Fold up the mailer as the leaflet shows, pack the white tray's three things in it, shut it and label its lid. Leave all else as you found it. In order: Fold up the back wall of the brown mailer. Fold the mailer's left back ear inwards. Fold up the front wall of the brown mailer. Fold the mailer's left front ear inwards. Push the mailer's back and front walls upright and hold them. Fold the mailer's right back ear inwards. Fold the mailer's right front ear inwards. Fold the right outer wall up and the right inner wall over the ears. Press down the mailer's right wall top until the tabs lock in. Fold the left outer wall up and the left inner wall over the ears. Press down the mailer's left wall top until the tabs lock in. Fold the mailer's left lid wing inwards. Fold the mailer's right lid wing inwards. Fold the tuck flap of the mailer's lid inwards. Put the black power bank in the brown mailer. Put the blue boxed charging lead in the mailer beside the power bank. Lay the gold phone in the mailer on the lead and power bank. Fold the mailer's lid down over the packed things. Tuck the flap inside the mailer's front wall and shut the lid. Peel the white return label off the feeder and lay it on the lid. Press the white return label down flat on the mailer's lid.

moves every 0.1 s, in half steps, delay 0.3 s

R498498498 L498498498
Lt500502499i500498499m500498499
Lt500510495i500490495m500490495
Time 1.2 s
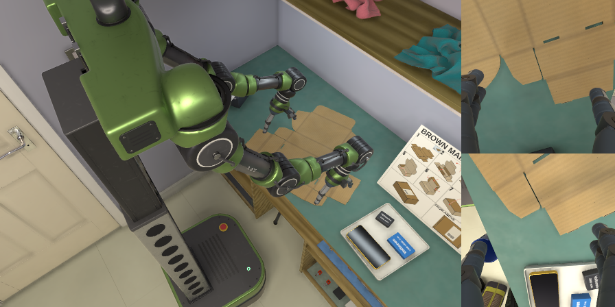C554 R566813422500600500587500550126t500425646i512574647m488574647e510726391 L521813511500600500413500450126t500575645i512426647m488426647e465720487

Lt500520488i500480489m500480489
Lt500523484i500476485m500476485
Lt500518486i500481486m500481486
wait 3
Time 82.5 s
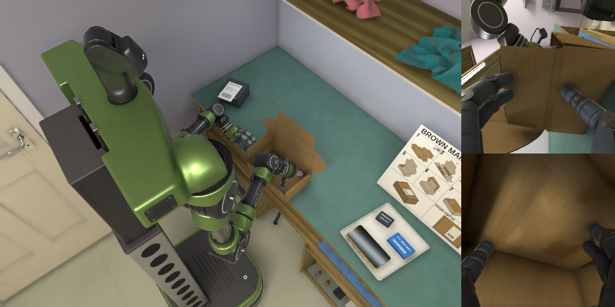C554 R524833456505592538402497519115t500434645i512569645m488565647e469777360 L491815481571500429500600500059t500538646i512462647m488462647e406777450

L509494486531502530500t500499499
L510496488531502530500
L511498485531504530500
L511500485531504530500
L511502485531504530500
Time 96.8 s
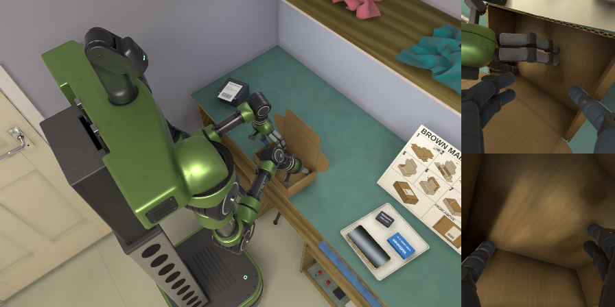C554 R531833461509592538405497530114t500435646i512568646m488565647e472776368 L515813477544579457446562557066t500547646i512464646m488464647e423775457

Lt500505500
Lt500504500
Lt500504500
Lt500503500
L498506500t500506500i500498500m500498500
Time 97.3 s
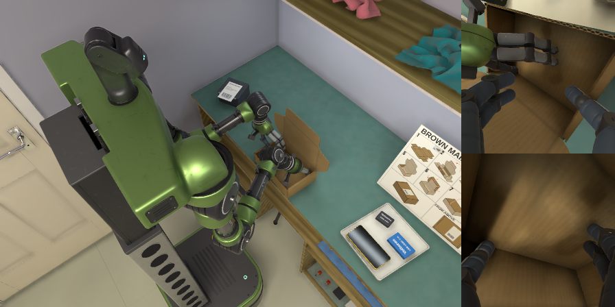C554 R531833461509592538405497530114t500435646i512567646m488565647e472776368 L515813477544578457446562557062t500543646i512464646m488464647e423775457

R500512498 L498488500t500506500
R500518498 L495466503t500506500
R500524498 L484454522496502493500t500504500
R500530498 L473454545493504485500t500497500
L457470575488506476500t500494500
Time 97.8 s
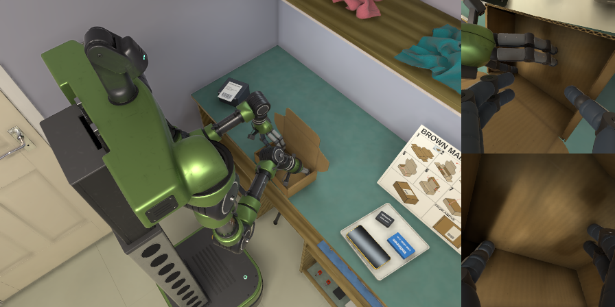C554 R531833461509592538405497530114t500435646i512568646m488565647e472776368 L514811477544578456446562556066t500545646i512462646m488463647e423775457

L446482596487508470500t500494500
L444488605486508466500
L453490601490510463500
L480490586497512458500
L511488569503514450500
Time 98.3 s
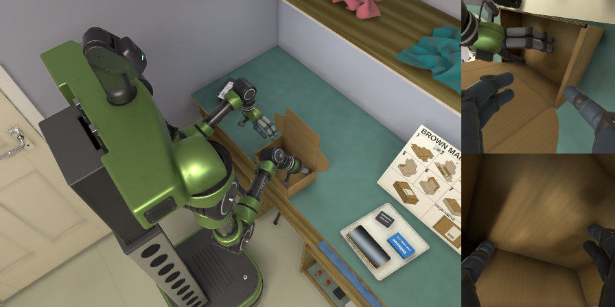C554 R532833461510592538405497530114t500436646i512568645m488565647e472776368 L505804493555566448461575553061t500540646i512462646m488462647e418775459

L536486551511514446500
L550486542514514444500
L557490536516514443500
L557492536514514446500
L543494525510508463500
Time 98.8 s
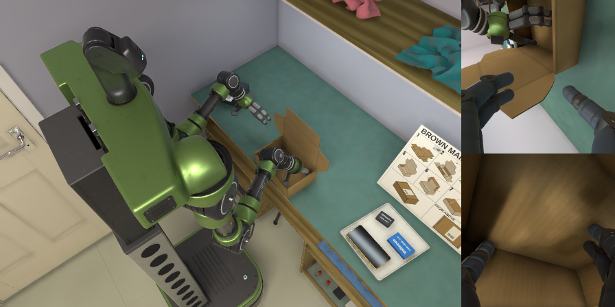C554 R532833461510592538405497530114t500436646i512568645m488565647e472776368 L507800507569543442497582557060t500540646i512462646m488462647e416775463

L521498514506504480500
hold
hold
hold
hold
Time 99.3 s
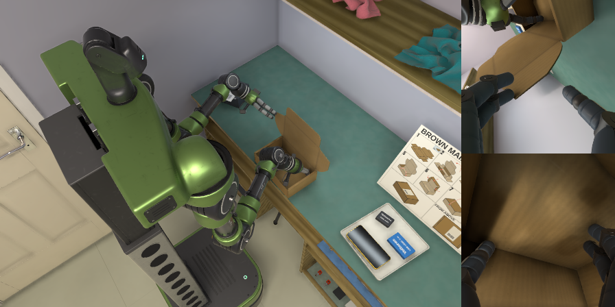C554 R532833461510592538405498530114t500436646i512568645m488565647e472776368 L515799512575529440521575562061t500540646i512462646m488462647e418774466

hold
L504504499
hold
L504504499
L504502499
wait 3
L520488469500500502500t500508500i500491500m500490500
L536476441501500506500t500509500i500490500m500487500
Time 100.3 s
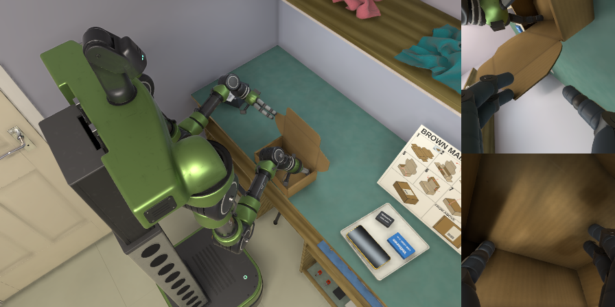C554 R532833461510592538405498530114t500436646i512568645m488565647e472776368 L515799512575529440521575562061t500540646i512462646m488462647e418774466

L542472431499496515500t500508500m500490500
L534478443495492526500m500497500
L519482465489484543500
L504486481484478557500
L495488487476476557500
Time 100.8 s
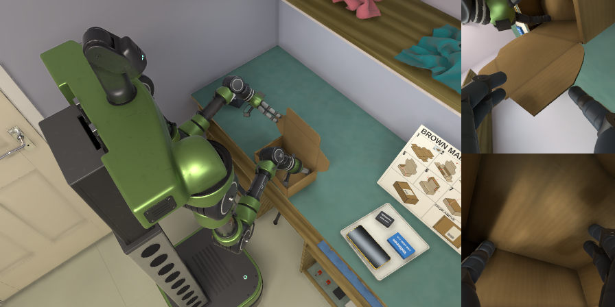C554 R532833461510592538405497530114t500436646i512568645m488565647e472776368 L520795502573534441514577562080t500549646i512453646m488451647e418775463

L491492486468476548500
L491494486456476534500m500501500
L490498484448478522500
L490500490440480507500
L489504496435482494500
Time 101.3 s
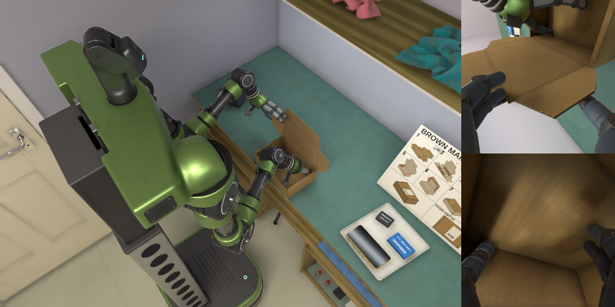C554 R532833461510592538405498530114t500436646i512568645m488565647e472776368 L519793498568549445475586545080t500550646i512452646m488452647e424773466

L490508502433484486500
L493510506434486482500t500498499
L500514508437486492500
L507516511440488505500t500498500
L515520513442490525500
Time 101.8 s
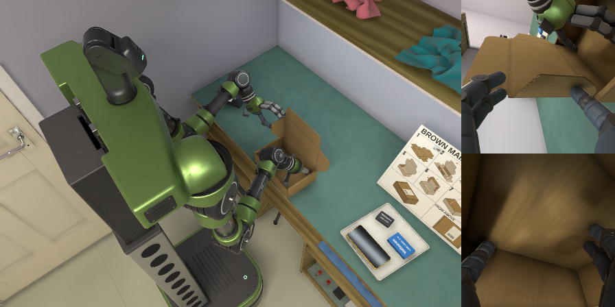C554 R532833461509592538405498530114t500436646i512568645m488565647e472776368 L517793497576518438475597498081t500550645i512452646m488452647e422773468

L520524514441494540500
L523530511443496548500
L526532506451498546500
L527528494474500530500
L531522481498504509500
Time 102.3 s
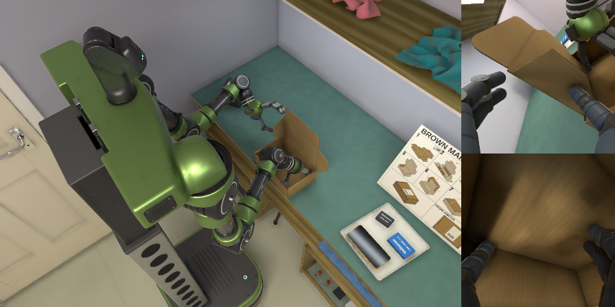C554 R532833461509592538405497530114t500436646i512568645m488565647e472776368 L519797500579504439461580454078t500548645i512452646m488452647e428769476

L534514470520506487500
L538508467533510474500
L541502472540512467500t500501501
L539498481538514467500t500501501
L528498490529510473500
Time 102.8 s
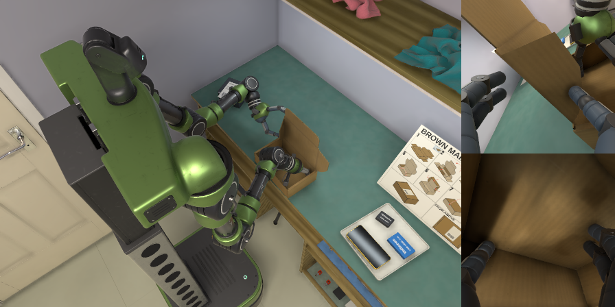C554 R532833461510592538405498530114t500436646i512568645m488565647e472776368 L526801496577508436455576454079t500548645i512452646m488452647e433767478

L515498495515506486500
L497502503495498505500
L478506513478492519500
L461510529467488528500t500501500
L450510542467488528500t500497500i500503501m500503500
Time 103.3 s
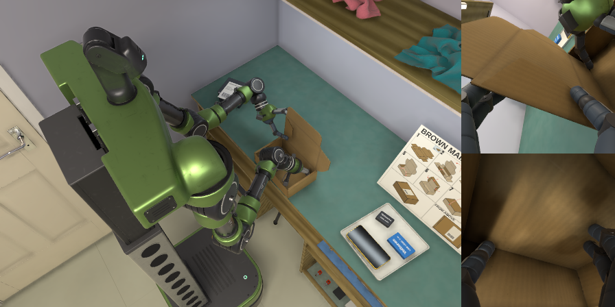C554 R532833461509592538405498530114t500436646i512568645m488565647e472776368 L530800493573508433464589471081t500550646i512452646m488452647e434767477

L446504545484492518500t500493500i500506501m500506500
L447494538505500503500t500490499i500508500m500508500
L448484524530508489500t500502500i500497500m500497500
L451478509548514477500t500505500
L452476498557516473500t500506500
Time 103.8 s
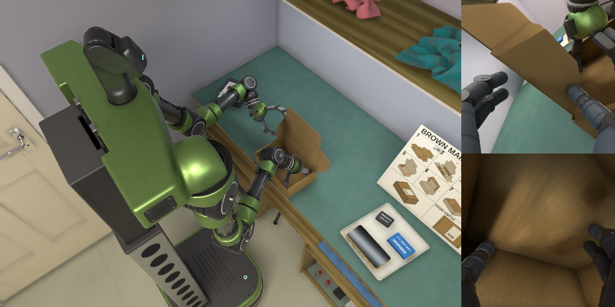C554 R532833461510592538405498530114t500436646i512568645m488565647e472776368 L520801501577509436454577456070t500544646i512457647m488457647e431768479

L454478494557518473500
L468486495541512481500
hold
hold
L502500502
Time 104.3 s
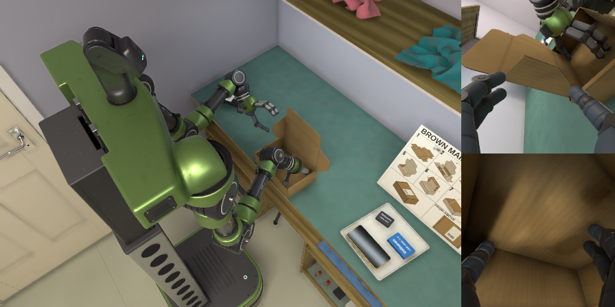C554 R532833461510592538405498530114t500436646i512568645m488565647e472776368 L509796501572520434467594493080t500549646i512452647m488452647e422772472

L502500502500502500500
hold
hold
R503512497t500503501i500493502m500496500 L504486489512506499500t500505500i500495500m500495500
R506494501t500515503i500484504m500486502 L505472476522510499500t500513500i500487500m500487500
R499474513t500530502i500472504m500476502 L499474467531516499500t500517500i500483500m500483500
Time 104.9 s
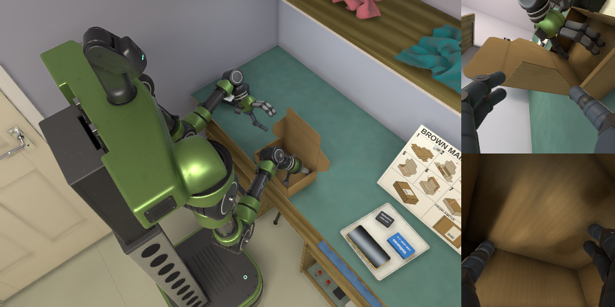C554 R532833461510592538405498530114t500436646i512568645m488565647e472776368 L508796501572521433468595496080t500549646i512452647m488452647e422772471

R485450524t500541498i500464502m500470500 L492486463533518501500
R471420519503502503500t500533494i500470498m500474498 L485496460535518500500
R467400501504506507500t500525490i500475494m500477494 L481500459534518498500
R486402474509514521500t500482500i500509499m500509499 L480504457536518498500
R503422460512518528500t500470503i500521500m500521500 L483506461533518499500
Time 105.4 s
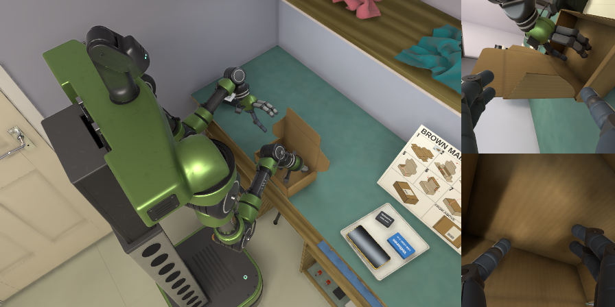C554 R531828464509592537405497530051t500469647i512538648m488538648e473776369 L508793496565534432469594516114t500566646i512435647m488435647e421774466

R511456467511514522500i500521501 L490504474522512499500
Rm500511500 L497502488
R501496496501502504500i500504500
hold
hold
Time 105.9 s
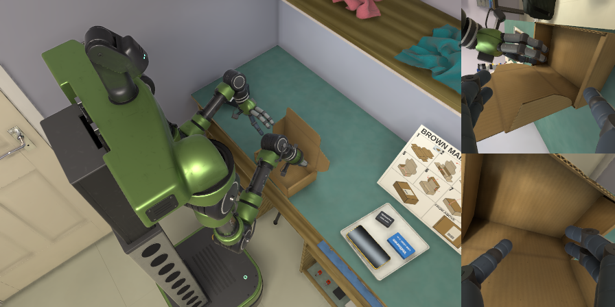C554 R529812459500590543409482538075t500453645i512545646m488546646e473776367 L505794489558548434473587541116t500567646i512434647m488435647e417775461

R500498498 L498498498
R501492494502502502500 L497498495502500500500
R505484485506506507500 L493498487508502498500
R524474460513516524500 L488504474520510500500
R542466433524528544500 L487508460534518498500
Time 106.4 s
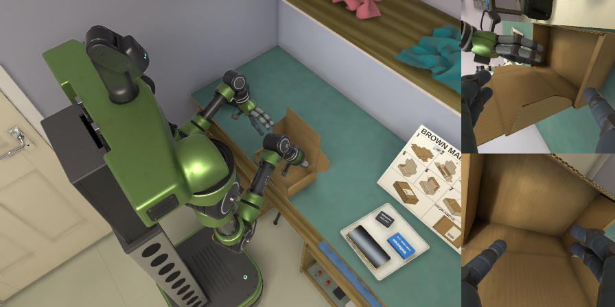C554 R529811459499590543410481539079t500451645i512548647m488548647e473776368 L505794489558549434473587541116t500567646i512434647m488435647e417775461

R558462411529534557500 L489514451543522499500
R563464404532538562500 L493514448545522498500
R564466402532538560500 L497516449543522501500
R563466408533534556500 L503518450543522501500
R562470431536522541500 L508518453541522499500
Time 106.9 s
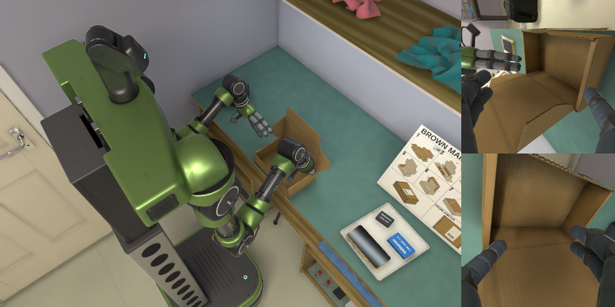C554 R537805448485581557426453548079t500451645i512548647m488548647e475776365 L502796482552561440479577560116t500567646i512434647m488435647e412776454

R561474460539510520500 L514520452541522499500
R560478495546498496500 L525524447547524498500
R560480519550488475500 L536532441553526498500
R559484534551484464500 L546540440559530499500
R555488537549484462500 L554548449561530499500
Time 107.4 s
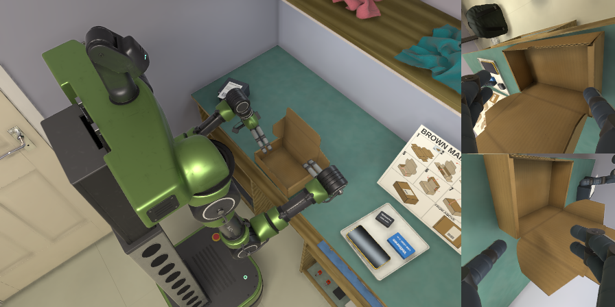C554 R550798433474555579455420541079t500451645i512548647m488548647e480776363 L504801472543579455491553584116t500567646i512434647m488435647e407777449

R539492526535490472500 L563556478553528498500
R520496514 L563566508543522499500
L552576531528514498500
R498500502502500498500 L537584537516508498500
L520584533508504498500
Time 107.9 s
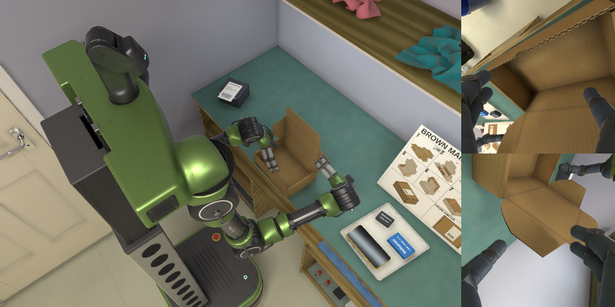C554 R562794439474532591435424508079t500451645i512548647m488548647e483775363 L516811463536592483511513598116t500567646i512434647m488435647e410777449

L508576527
L502562518
L499548513
L500538508
L497532507
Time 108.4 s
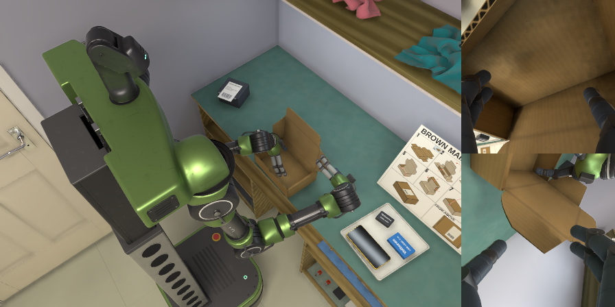C554 R562795440475531592434425507079t500451645i512548647m488548647e483775363 L522829470536593491517503599116t500567646i512434647m488435647e413776449

L497526503
L496526501
L496526501i500504501
hold
Li500505502
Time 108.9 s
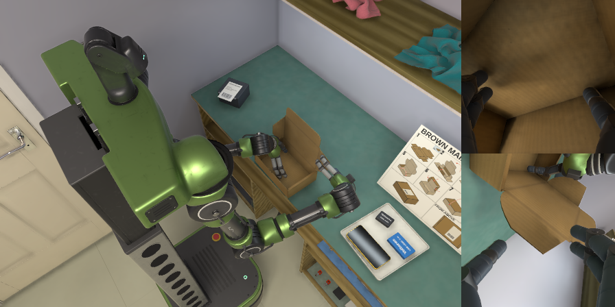C554 R562794439475531592434425507079t500451645i512548647m488548647e483775363 L523833472537592491517503599117t500567646i512431646m488435647e414776450

Li500506502
Lt500502499i500507502
R501498504
R501500506 Li500508503
Li500509503
hold
Li500510504
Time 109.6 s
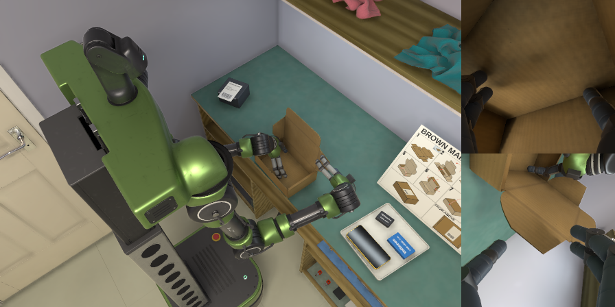C554 R562794440475531592434425507079t500451645i512548647m488548647e483775363 L523833471537593491517503599117t500567645i512431645m488435647e414776450

hold
Lt500502501i500511504
R493500516
R476500540502498500500 Li500512504
R465498553495502505500
R465496545484506512500 Lt500501500i500508503
R473494527470514523500 Lt500496501i500507502m500503501
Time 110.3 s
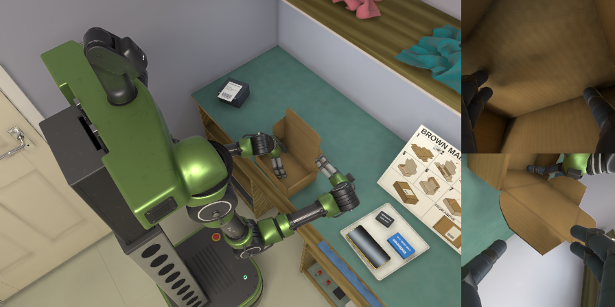C554 R561794442475531592434425507079t500451645i512548647m488548647e483775364 L523833471537593491517503598117t500567646i512432646m488435647e414776450

R482492510460518532500 Lt500492501i500509502m500507501
R486490501457522538500 Lt500488502i500512503m500509502
R487490497463522543500 Li500513503
R485492495476522546500 Lt500492502i500512503m500501500
R483494498491522551500 Lt500495501i500510502m500497499
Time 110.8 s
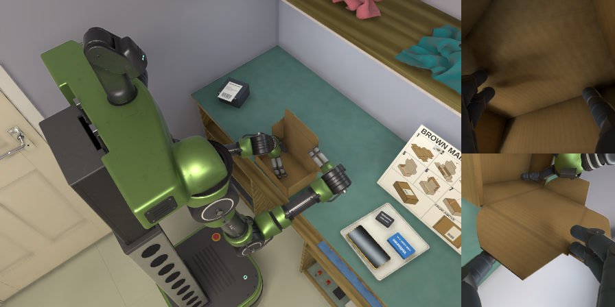C554 R555793448477545586449419529080t500451645i512548647m488548647e484775367 L523833472537593491517502599113t500565646i512430646m488440648e414776450

R483496496506520552500 Lt500497501i500509502m500496499
R487498495516514552500 Lt500498501i500508502m500496499
R492502492528508551500 Lt500499500m500496499
R498506490538504553500t500501501 Li500506502
R502510491542502552500t500502501 Lt500499500
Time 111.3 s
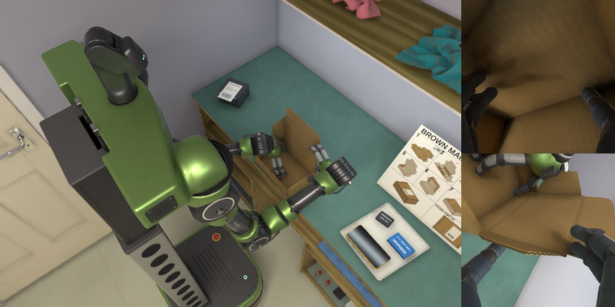C554 R551792447473541587486409539080t500450645i512548647m488548647e489774368 L523833472537593492517502599114t500565646i512430645m488439648e414776450

R507512494538502549500m500501500 Lt500499501m500498500
R510512498525502550500 Lt500500501
R513516503512502553500t500502500 Li500505502
R514520509497500560500
R518526516484500567500
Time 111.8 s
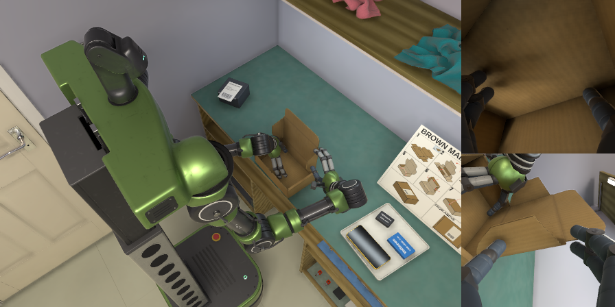C554 R552793445467505594523404513080t500450646i512548647m488548647e493773367 L523833472537593492517502599116t500566645i512430645m488435647e414776450

R517528519479498564500
R513526520479498554500
R502522526484498530500
R491518535492496500500t500499500
R483512545498494472500t500498500
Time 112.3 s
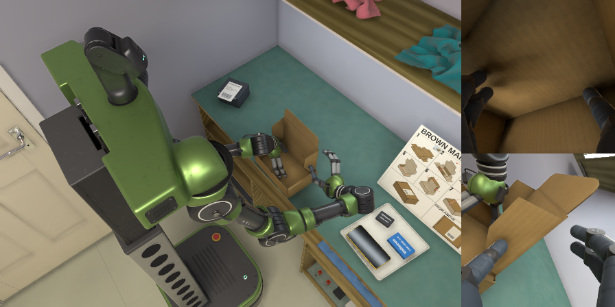C554 R555798447466497594564425520078t500453646i512548647m488548647e506768371 L523833472537593492517502599117t500566646i512430645m488435647e414776449

R482504549502492454500
R489498550507492447500 Li500504502
R496496544513488448500t500499499
R500496535513488458500
hold
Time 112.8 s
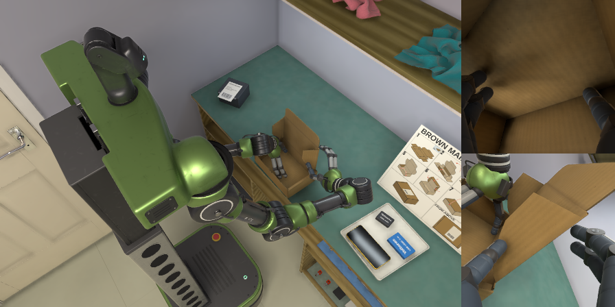C554 R553800456462505592549417525080t500451646i512548647m488548647e505767375 L523833472537593492517502599117t500566646i512430645m488435647e414776450

hold
Rt500501501
hold
hold
R503470503502502510500t500510500m500492500
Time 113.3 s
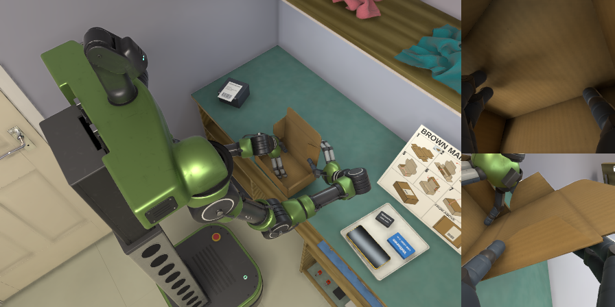C554 R552800460458507590532408523081t500449645i512548646m488548647e505767376 L523833472537593492517502599117t500566646i512430645m488435647e414776450

R505440503500504520500t500513500m500488500
R508416500500504529500m500488500
R506414499501504524500t500512500m500488500
R497432495510502498500t500512500m500488500
R486458493521500467500t500512500m500488500
R479482490528500442500t500512500m500488500
